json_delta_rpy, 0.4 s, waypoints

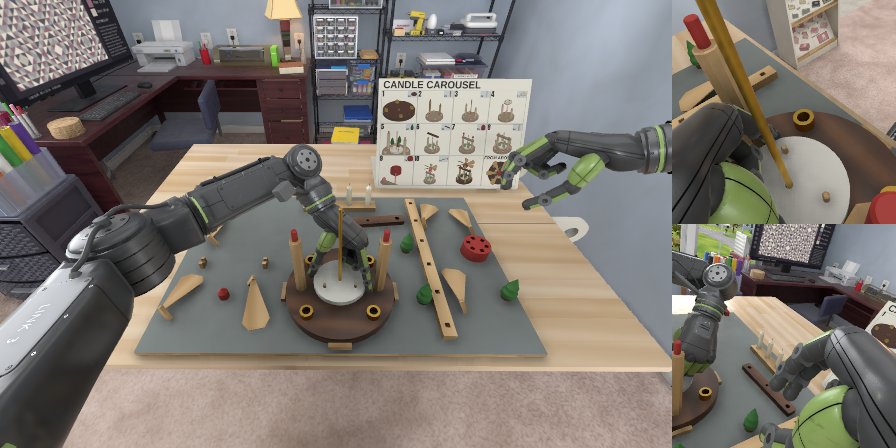R 471 -285 239, -3 55 -84, 72 59 37, 27, tips 15 26 124, 24 68 125, 7 68 126, -10 40 66, -22 39 59. L 444 -10 58, -40 11 -91, 30 95 -2, 69, tips 15 11 123, 15 -102 125, 7 -45 63, -10 -42 56, -22 -42 51. Base. Head 0 42. Camera 107 -2 499, 74 0 -67, 0 -100 0

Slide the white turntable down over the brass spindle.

{"right": {"position": {"x": -0.1, "y": 0.1, "z": 0.2}, "grip": 0.27, "thumb": {"thumb_x": 0.1, "thumb_y": -0.1, "thumb_z": 0.0}, "index": {"index_x": 0.0, "index_y": -0.5, "index_z": 0.0}, "middle": {"middle_x": 0.0, "middle_y": 0.1, "middle_z": 0.0}, "ring": {"ring_x": -0.1, "ring_y": -0.1, "ring_z": -0.8}, "little": {"little_x": 0.2, "little_y": 0.0, "little_z": 0.1}}, "left": {"position": {"x": -0.2, "y": 0.1, "z": -0.4}, "grip": 0.77, "thumb": {"thumb_x": -0.1, "thumb_y": 3.4, "thumb_z": -0.9}, "index": {"index_x": 0.0, "index_y": -2.2, "index_z": -0.7}, "middle": {"middle_x": 0.0, "middle_y": 0.5, "middle_z": 1.0}, "ring": {"ring_x": -0.1, "ring_y": 0.4, "ring_z": 1.0}, "little": {"little_x": 0.4, "little_y": 0.0, "little_z": -0.1}}, "base": {"forward": -0.1, "left": 0.2, "turn_left": 0.0}}
